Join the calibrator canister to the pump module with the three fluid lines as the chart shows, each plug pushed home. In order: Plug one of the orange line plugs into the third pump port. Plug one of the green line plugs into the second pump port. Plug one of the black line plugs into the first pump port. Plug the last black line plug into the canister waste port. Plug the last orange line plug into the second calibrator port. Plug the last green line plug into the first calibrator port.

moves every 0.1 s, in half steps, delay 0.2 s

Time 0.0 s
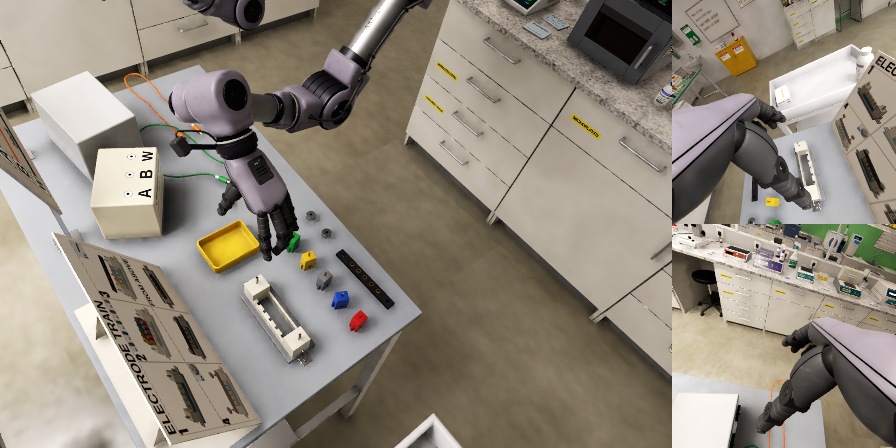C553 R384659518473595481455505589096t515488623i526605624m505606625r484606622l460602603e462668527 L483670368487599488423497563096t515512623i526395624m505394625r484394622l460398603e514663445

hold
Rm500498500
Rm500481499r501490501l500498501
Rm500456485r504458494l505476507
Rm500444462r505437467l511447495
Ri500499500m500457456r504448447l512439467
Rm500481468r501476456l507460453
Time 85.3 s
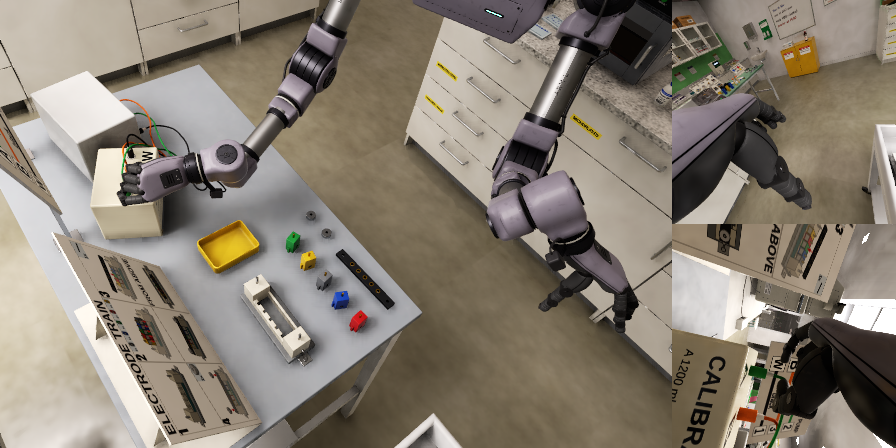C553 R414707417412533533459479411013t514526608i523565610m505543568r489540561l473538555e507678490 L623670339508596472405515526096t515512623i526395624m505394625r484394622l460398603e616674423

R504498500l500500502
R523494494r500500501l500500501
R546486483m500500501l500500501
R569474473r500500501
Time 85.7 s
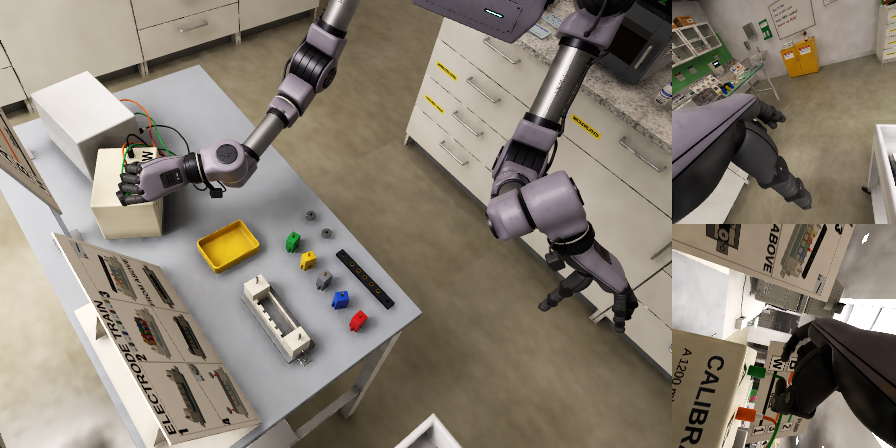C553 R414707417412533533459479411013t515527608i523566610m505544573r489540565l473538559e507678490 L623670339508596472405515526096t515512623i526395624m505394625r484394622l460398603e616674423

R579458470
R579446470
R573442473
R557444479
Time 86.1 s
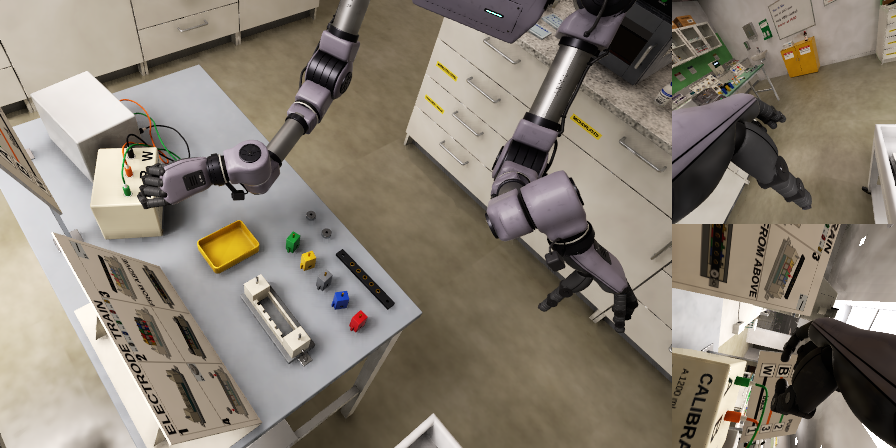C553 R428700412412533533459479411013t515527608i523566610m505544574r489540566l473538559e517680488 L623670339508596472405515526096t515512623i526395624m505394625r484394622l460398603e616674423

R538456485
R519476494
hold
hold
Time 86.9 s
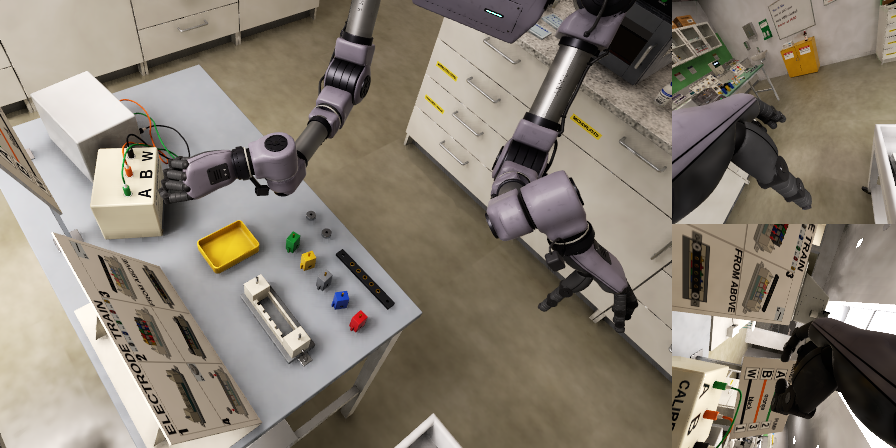C553 R439690408412533533459479411013t515527608i523566610m505544574r489540566l473538559e528681485 L623670339508596472405515526096t515512623i526395624m505394625r484394622l460398603e616674423

hold
hold
hold
hold
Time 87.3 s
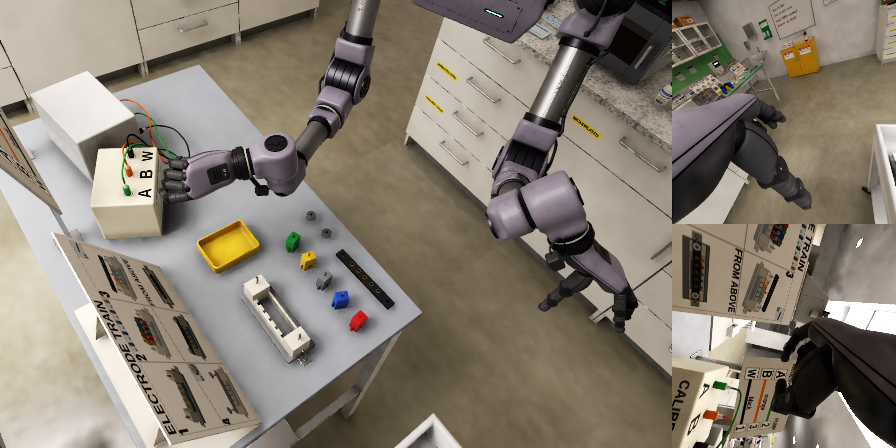C553 R439690408412533533459479411013t515527608i523566610m505544574r489540566l473538559e528681485 L623670339508596472405515526096t515512623i526395624m505394625r484394622l460398603e616674423

done
